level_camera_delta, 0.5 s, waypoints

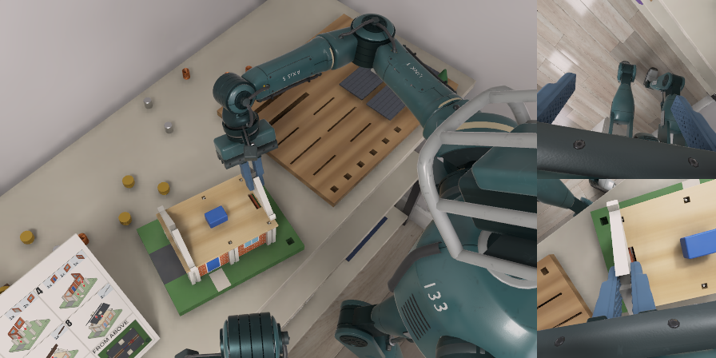R -28 955 602, 16 94 -30, -89 1 -45, 11. L -20 853 188, 0 100 0, 18 0 98, 110. Base. Camera 1114, 0 84 54, 100 0 0

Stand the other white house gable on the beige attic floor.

R499518490500494500489 L500500500 B500500500
